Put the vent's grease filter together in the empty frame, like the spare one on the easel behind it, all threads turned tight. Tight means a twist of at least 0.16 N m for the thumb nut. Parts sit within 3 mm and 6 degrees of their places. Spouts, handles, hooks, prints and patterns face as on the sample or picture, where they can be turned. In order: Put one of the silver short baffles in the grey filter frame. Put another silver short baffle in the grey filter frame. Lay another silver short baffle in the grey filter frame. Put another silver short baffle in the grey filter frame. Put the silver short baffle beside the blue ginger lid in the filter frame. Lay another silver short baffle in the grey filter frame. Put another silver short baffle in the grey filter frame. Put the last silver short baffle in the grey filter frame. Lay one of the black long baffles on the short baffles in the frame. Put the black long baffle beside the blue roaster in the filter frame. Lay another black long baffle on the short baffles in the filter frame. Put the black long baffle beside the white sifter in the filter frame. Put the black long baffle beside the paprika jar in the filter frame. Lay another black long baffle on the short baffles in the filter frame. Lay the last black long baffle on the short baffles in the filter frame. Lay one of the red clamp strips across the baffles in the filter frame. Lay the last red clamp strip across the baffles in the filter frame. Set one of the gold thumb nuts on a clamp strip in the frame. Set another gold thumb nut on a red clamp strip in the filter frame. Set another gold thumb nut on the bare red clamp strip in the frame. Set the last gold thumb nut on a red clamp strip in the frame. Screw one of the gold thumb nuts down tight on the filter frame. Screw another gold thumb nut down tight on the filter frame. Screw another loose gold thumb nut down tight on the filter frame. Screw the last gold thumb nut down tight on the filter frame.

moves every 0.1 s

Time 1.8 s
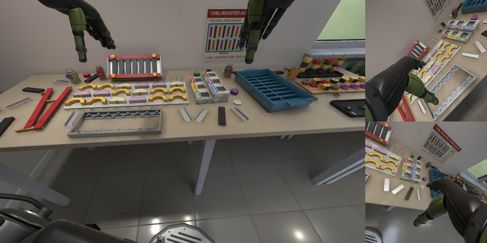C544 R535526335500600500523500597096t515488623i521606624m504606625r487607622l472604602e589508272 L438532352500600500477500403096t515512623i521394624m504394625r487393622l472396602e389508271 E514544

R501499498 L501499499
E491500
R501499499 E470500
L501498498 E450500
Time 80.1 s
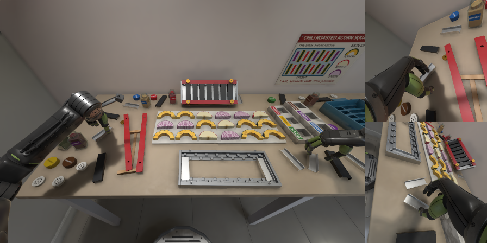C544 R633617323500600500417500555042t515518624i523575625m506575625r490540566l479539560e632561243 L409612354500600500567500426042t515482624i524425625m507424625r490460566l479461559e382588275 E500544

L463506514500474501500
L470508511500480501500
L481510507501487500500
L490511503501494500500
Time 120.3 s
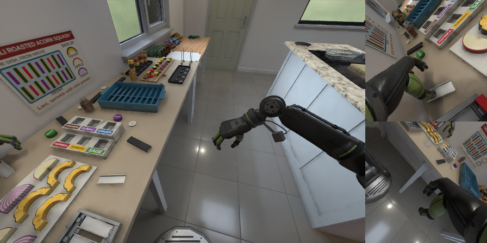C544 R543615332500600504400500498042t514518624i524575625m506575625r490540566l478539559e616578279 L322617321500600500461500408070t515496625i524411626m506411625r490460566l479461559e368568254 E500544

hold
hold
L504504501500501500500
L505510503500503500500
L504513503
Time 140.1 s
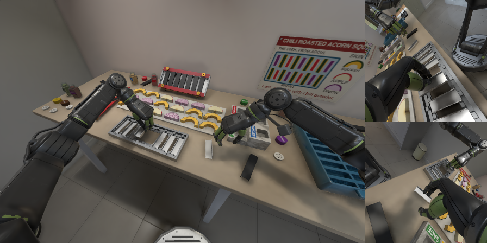C544 R542607331500600504400500498042t514518624i524575625m506575625r490540566l478539559e616576279 L454616356500600500408500539000t515459624i524447625m507447625r490458556l478459551e409582301 E500544

L494514497500499500500
L497507498
L499502499
hold
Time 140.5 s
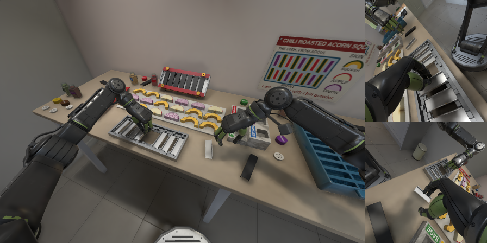C544 R542607331500600504400500498042t514518624i524575625m506575625r490540566l478539559e616576279 L453619356500600500408500539000t515459624i524447625m507447625r490458556l478459551e408584300 E500544

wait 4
R499499499 L499499498
hold
hold
hold
L502502500497500503500
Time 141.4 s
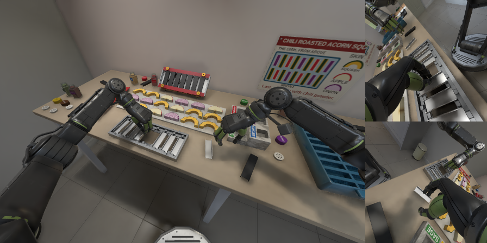C544 R542607331500600504400500498042t514518624i524575625m506575625r490540566l478539559e616576279 L453619355500600500408500539000t515459624i524447625m507447625r490458556l478459551e408584300 E500544

L504504501495501506500
L504506501496501505500
L501507500
L500505500
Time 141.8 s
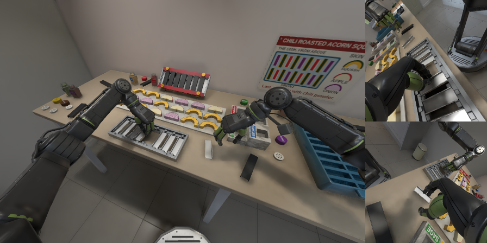C544 R542607331500600504400500498042t514518624i524575625m506575625r490540566l478539559e615576279 L453622356494600494408497540000t515459624i524447625m507447625r490458556l478459551e412583302 E500544

L500502500501500500500i499505498m499508496r500499500
L499503499504500499500
L499504497506500497500
L499502497505500497500
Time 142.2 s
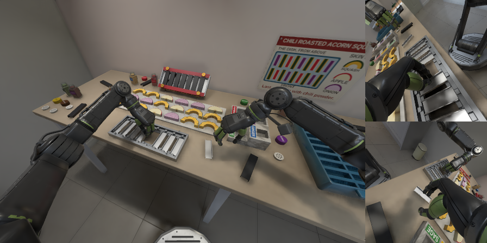C544 R542607331500600504400500498042t514518624i524575625m506575625r490540566l478539559e616576279 L454624356496600499408497540000t515459624i524447625m507447625r490457556l478459551e410585300 E500544

L499501497
L499500498501500500500
hold
hold
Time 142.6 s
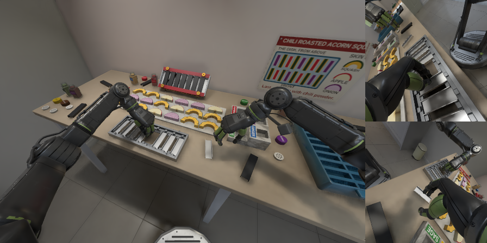C544 R542607331500600504400500498042t514518624i524575625m506575625r490540566l478539559e616576279 L454624356497600502408496540000t515459624i524447625m507447625r490457556l478459551e409586300 E500544

Lt501490496i499504498m499506497
L499498499t500497499i500501499m500502499
L499497499t500501500i500499500m500499500
L500495499t500503500i500497500m500497500
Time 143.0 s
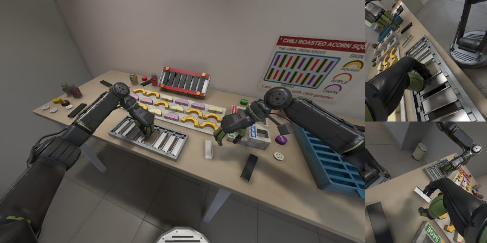C544 R542607331500600504400500498042t514518624i524575625m506575625r490540566l478539559e616576279 L454624356497600502408496540000t515461624i524446625m507447625r490457556l478459551e409586300 E500544

L500488499t500505500i500495500m500495500
L500481499t500501500i500498500m500497500r500501502l500501501
L500476499t500509500i500490500m500490500r500500503l501502503
L500475499t500517500i500482500m500482500r500500504l501502505
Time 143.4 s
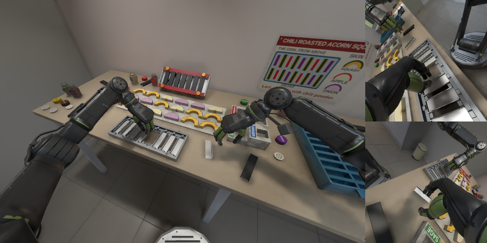C544 R542607331500600504400500498042t514518624i524575625m506575625r490540566l478539559e616576279 L454617356497600502408496540010t515465624i524441625m507441625r490458558l478460552e408583300 E500544

L500479499t500516500r500501503
L500486499m499491500r500503504
L499493499r500502505l500500502
L499497499r500502503
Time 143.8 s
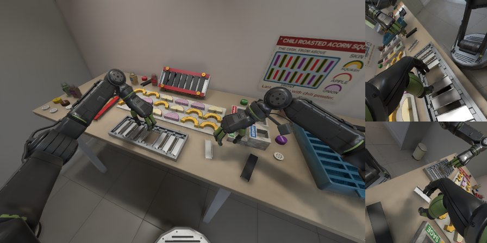C544 R542607331500600504400500498042t514518624i524575625m506575625r490540566l478539559e616576279 L454611356497600502408496540041t515481624i524425625m506425625r490460563l479461557e408580302 E500544

Lr500500502l500500502
Lr500500501
Ll500500502
B499495505
B497486513
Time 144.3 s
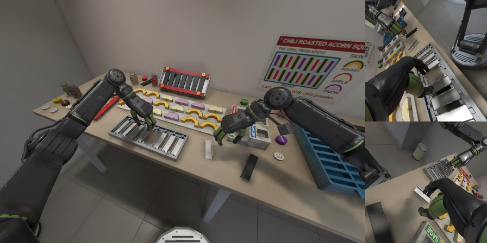C544 R543607331500600504400500498042t514518624i524575625m506575625r490540566l478539559e616576279 L454611356497600502408497540042t515481624i524425625m506425625r490460566l478461559e409580301 E500544

B494475523
B492465531
B491456539
B490450545
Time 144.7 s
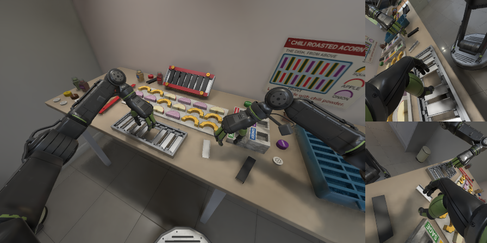C544 R543607331500600504400500498042t514518624i524575625m506575625r490540566l478539559e617576279 L454611356497600502408497540042t515481624i524425625m506425625r490460566l478461560e410580302 E500544

B489445550
B488441553
B488439555
B488440554
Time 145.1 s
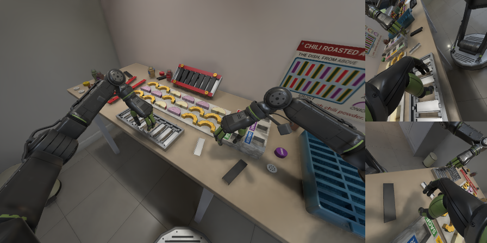C544 R542607331500600504400500498042t514518624i524575625m506575625r490540566l478539559e616576280 L454611356497600502408496540042t515481624i524425625m506425625r490460566l478461560e409580302 E500544

B489442554
B489445550
B490451545
B491458539
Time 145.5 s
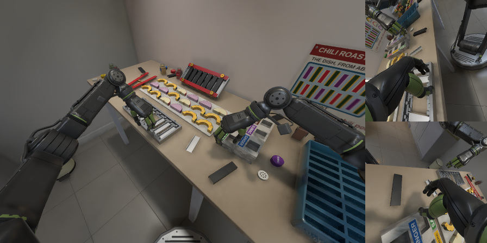C544 R542607331500600504400500498042t514518624i524575625m506575625r490540566l478539559e615576280 L453611356497600502408496540042t515481624i524425625m506425625r490460566l478461560e408580302 E500544

B493466531
B495475522
B497486513
hold
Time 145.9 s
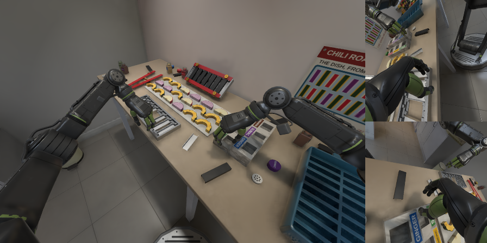C544 R541607331500600504400500498042t514518624i524575625m506575625r490540566l478539559e614576280 L453611356496600502408496540042t515481624i524425625m506425625r490460566l478461560e407580302 E500544

hold
hold
hold
hold
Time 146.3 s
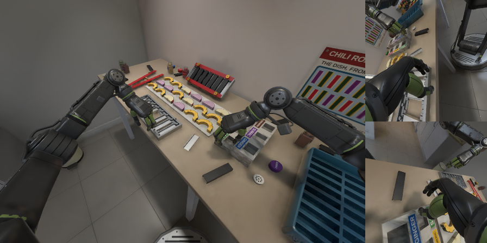C544 R542607331500600504400500498042t514518624i524575625m506575625r490540566l478539559e616576279 L454611356497600501408497540042t515481624i524425625m506425625r490460566l478461560e409580301 E500544

hold
hold
hold
hold
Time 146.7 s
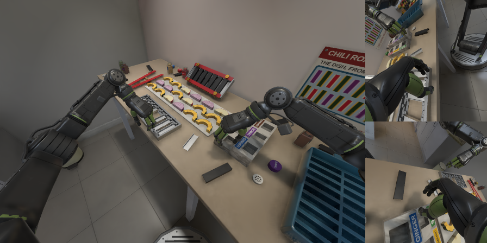C544 R542607331500600504400500498042t514518624i524575625m506575625r490540566l478539559e615576279 L454611356497600502408496540042t515481624i524425625m506425625r490460566l478461560e408580302 E500544

R509494505500504500500 L510493497500501500500
R522490511500510500500 L524487494500502499500
R537489519500516500500 L542487491500504499500
R548491526499521500500 L556490489500506499500
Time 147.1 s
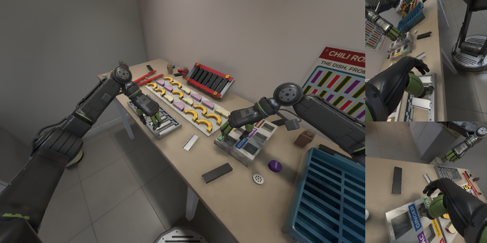C544 R552604336501600504401500512042t514518624i524575625m506575625r490540566l478539559e619573276 L464607354498600502410497543042t515481624i524425625m506425625r490460566l478461560e414580304 E500544

R554494530499524500500 L562494488499507499500
R554496531500524500500 L561499488499506499500
R553497530500524500500 L559505488500506499500e534494510
R553498529500524499500 L555509489500506499500e533492508
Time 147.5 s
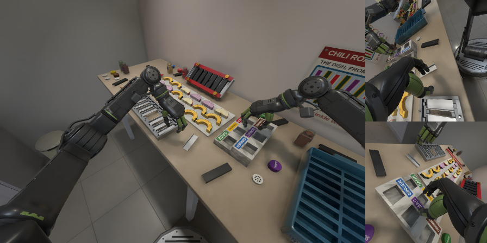C544 R575602350500600502412500547042t514518624i524575625m506575625r490540566l478539559e621571272 L491607349498600501414498552042t515481624i524425625m506425625r490460566l478461560e428580309 E500544

R553499530500525499500 L544514490500504499500
R553501530500525500500 L532519492500503498500
R553503531500524500500e495496510 L517519495
R552506530500524499500 L506514498500501499500
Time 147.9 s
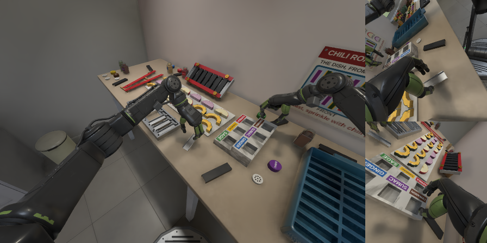C544 R599603364500600500435500576042t514518624i524575625m506575625r490540566l478539559e620569274 L506614347500600500417500556042t515481624i524425625m506425625r490460566l478461560e438581310 E500544

R550510529500523499500 L500508499
R545515527500521499500
R537519521501517499500
R526520515501513499500 L499499498
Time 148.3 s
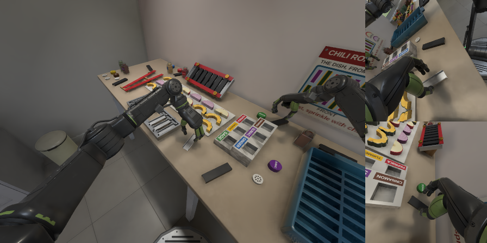C544 R620610375499600499462500593042t514518624i524575625m506575625r490540566l478539559e615570281 L506617346500600500417500556042t515481624i524425625m506425625r490460566l478461560e439582309 E500544

R514518508501507499500
R503513503501502499500
R499507500
hold
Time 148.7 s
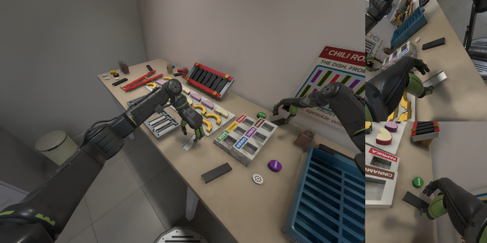C544 R624617378500600500468500595042t514518624i524575625m506575625r490540566l478539559e613572284 L506617346500600500417500556042t515481624i524425625m506425625r490460566l478461560e439582309 E500544

R498499498
hold
L499499499
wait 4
L498499499
R498498498
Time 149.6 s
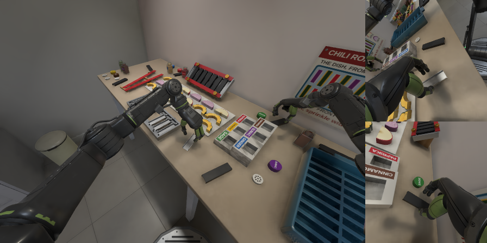C544 R624617378500600500468500595042t514518624i524575625m506575625r490540566l478539559e613572283 L506617346500600500417500556042t515481624i524425625m506425625r490460566l478461560e439582309 E500544

hold
R499498498
hold
R500501499 L500502499500499500500
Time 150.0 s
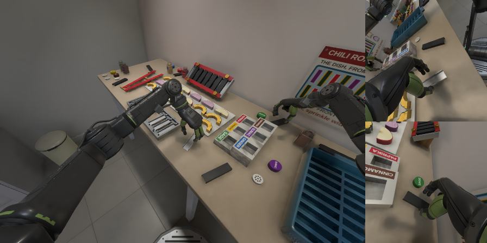C544 R624617378500600500468500595042t514518624i524575625m506575625r490540566l478539559e613572283 L506617347500600500417500556042t515481624i524425625m506425625r490460566l478461560e439582309 E500544

R502507500 L502508499
R502512501 L502513499500499500500
R501513500 L501514499
R499511499t501505500i500496500m500495500 L500512499t500495500i499504500m500505500
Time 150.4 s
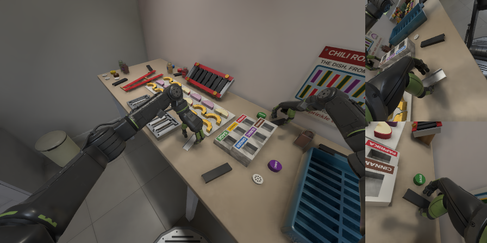C544 R625623378500600500468500595042t514518624i524575625m506575625r490540566l478539559e611573285 L507623347500600500417500555041t515481624i524425625m506425625r490460566l478461560e440585308 E500544

R499509498 L499510498
R499506498t500505500i500496500m500495500 L498507498t500495500i500504500m500505500
R499502499t500504500i500496500m500495500 Lt500496500i500504500m500505500
R498499499t500504500i500496500m500495500 Lt500496500i500504500m500505500
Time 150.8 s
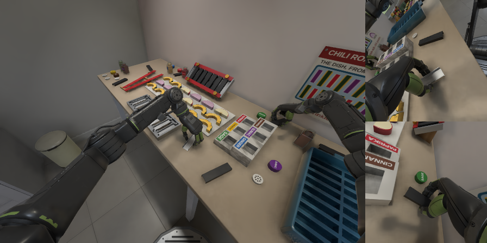C544 R625625378500600500468500595030t515524624i524569625m506569626r490540566l478539559e610575285 L507625347500600500417500555030t515476624i524430625m506431626r490460566l478461560e440586308 E500544

Rt500501500i500496500m500498500 L499499499t500501500i500504500m501500500
Rt500499500i500495500m500500499 Li500504501m500499500
Rt500505499i500499500m500497499 Lt500494499i500501500m500503499
Rt501512497i499498499m500495498r500500498l501501498 Lt501487497i499502499m500506498r500499498l501500498
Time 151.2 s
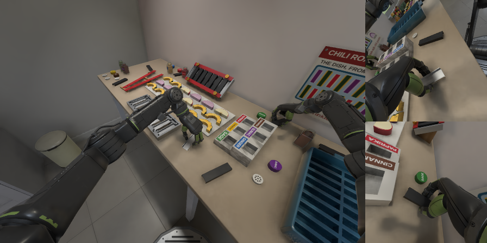C544 R625625378500600500468500595029t515524625i524567626m506567625r490540566l478539559e610575285 L507625347500600500417500555029t515476624i524432626m506432625r490460565l478461560e440586308 E500544

R499491498t502517496i499496498m500493498r500500497 L499493499t502483496i499504498m500508497r500500497
R499478498i499494498l501501497 L499483499i499506498r500500497l501499497
R499461499t501514497m500492498r500500497 L499474499t501486497r500500497
R499446498r500500497l500500498e503475504 L499469499r500500497l501500498
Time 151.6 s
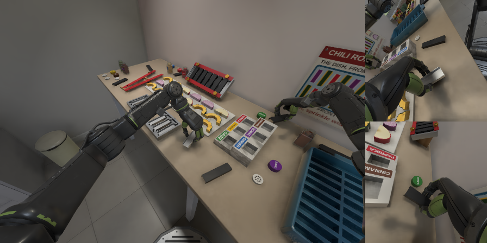C544 R625614378500600500468500595027t515526624i523568625m506567625r490541562l479540556e612572285 L507618347500600500417500555027t516474624i523432625m507432625r490460562l479460556e439584308 E500544

R498442499l500500498 L499472499r500500497l500500498
R498450499r500501497l500500498 L499480498
R498462499499500500500 L499488498r500499497l500500498
R499473499r500501497l500501498
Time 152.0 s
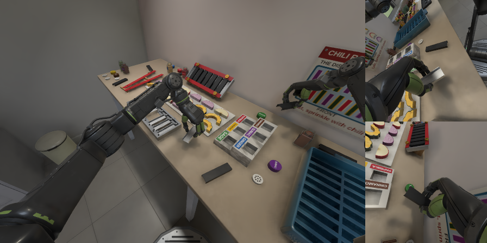C544 R625594378500600500468500595027t515526624i523568625m506567626r490541559l479540554e612562287 L507611347500600500417500555027t516474624i523432625m507432625r491459558l479460554e440580310 E500544

R498484499 Ll500499498
Lt500486497r499499498l500499498
Rm500492497r500501498l500501498
hold
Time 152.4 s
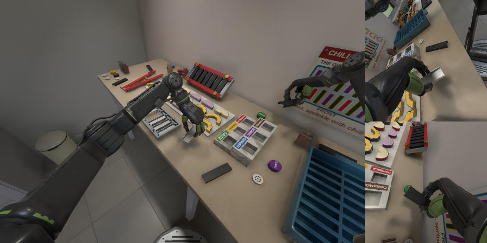C544 R625592378500600499468500595027t515526624i523568625m507567625r490542556l478541551e611560287 L507611346500600500417500555027t515474624i523432625m507432625r490459556l478459552e440580310 E500544

Lr500498499l500499499
R499498498 B501503498
B503510491
B506522481
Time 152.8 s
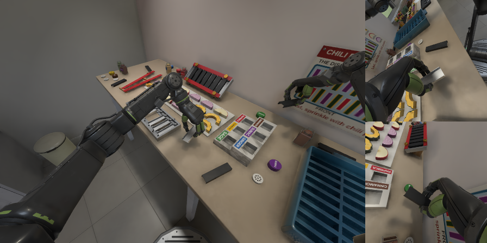C544 R625592379500600500468500595027t515525624i523568625m507567625r490542556l478542551e610560288 L506611347500600500417500555027t515474624i523432625m507432625r490457555l478458551e438580309 E500544

B510533471
B513542463
B516550457
B518556452
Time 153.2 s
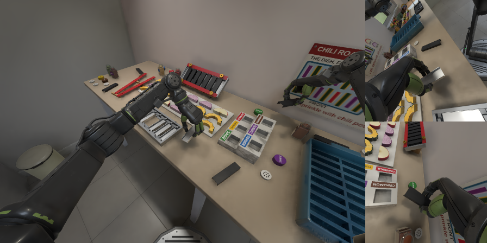C544 R624592379500600500468500595027t515525624i523568625m507567625r490542556l478542551e613560289 L506611347500600500417500555027t515474624i523432625m507432625r490457555l478458551e440580308 E500544

B519560448
B519561446
B520561446
B519557449
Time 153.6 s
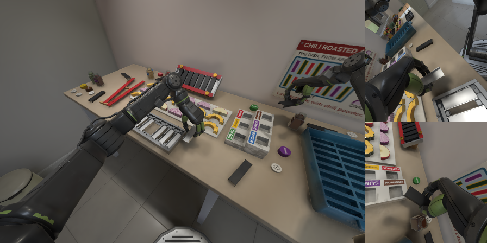C544 R625592379500600500468500595027t515525624i523568625m507567625r490542556l478542551e613560289 L507611347500600500417500555027t515474624i523432625m507432625r490457555l478458551e442580308 E500544

B517553454
B515546460
B512538466
B509528475
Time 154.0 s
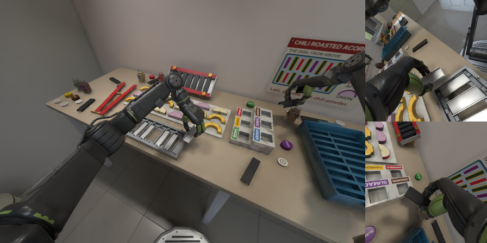C544 R626592378500600499468501595027t515525624i523568625m507567625r490542556l478542551e613560288 L508611346500600500417500555027t515474624i523432625m507432625r490457555l478458551e442580309 E500544

B505516486
hold
hold
hold
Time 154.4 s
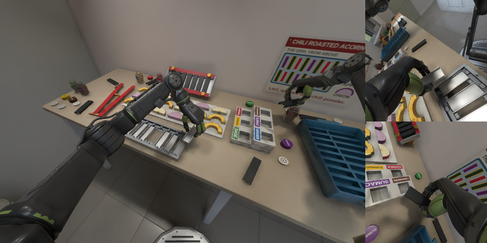C544 R626592378500600500468500595027t515525624i523568625m507567625r490542556l478542551e611560287 L508611346500600500417500555027t515474624i523432625m507432625r490457555l478458551e440580310 E500544

hold
hold
hold
Rt499514496i500495499r500501500
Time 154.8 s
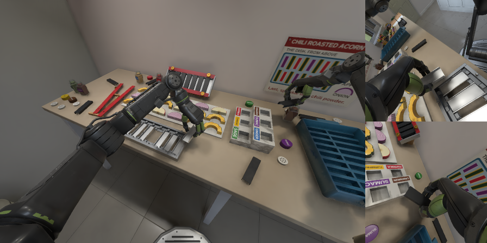C544 R625592378500600499468501595027t515525624i523568625m507567625r490542556l478542551e611560287 L507611347500600500417500555027t515474624i523432625m507432625r490457555l478458551e440580310 E500544

hold
hold
Rt501514497m499491496
R496497497 L497498499
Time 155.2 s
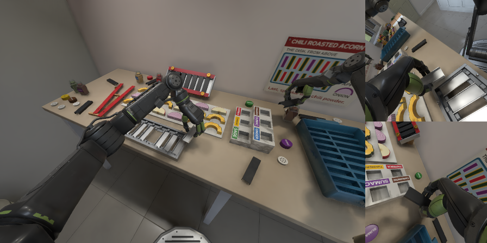C544 R625592378500600500468500595027t515525624i524567625m506567625r490543556l478542551e611560288 L507611346500600500417500555027t515474624i523432625m507432625r490457555l478458551e440580310 E500544

R485493494500498500500 L488493501500499500500
R473490490500495500500 L477488503500498500500
R457490485500492500500 L462488505500497500500e473493499
R445492480500490500500 L450492508500496500500e463490497
